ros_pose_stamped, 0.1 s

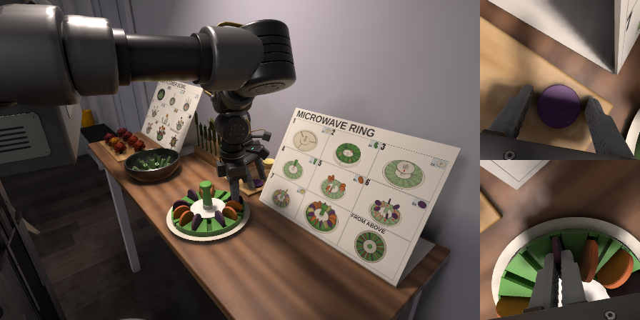R 473 -48 50, 0 0 -100, -20 -98 0, 6. L 591 40 28, 19 -33 -93, -87 -50 0, 60. Base. Camera 206 -695 497, 37 83 -43, 91 -42 -4
right_pose: {position: {x: 0.4734, y: -0.0477, z: 0.0503}, orientation: {x: -0.995, y: 0.099, z: -0.001, w: 0.001}}
right_gripper: {position: 0.0057}
left_pose: {position: {x: 0.5910, y: 0.0401, z: 0.0283}, orientation: {x: 0.850, y: -0.491, z: 0.165, w: 0.096}}
left_gripper: {position: 0.0598}
base: {forward: 0.0000, left: 0.0000, turn_left: 0.000}

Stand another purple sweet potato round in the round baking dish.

right_pose: {position: {x: 0.4729, y: -0.0483, z: 0.0501}, orientation: {x: -0.995, y: 0.099, z: -0.001, w: 0.001}}
right_gripper: {position: 0.0197}
left_pose: {position: {x: 0.5908, y: 0.0399, z: 0.0282}, orientation: {x: 0.850, y: -0.491, z: 0.165, w: 0.097}}
left_gripper: {position: 0.0438}
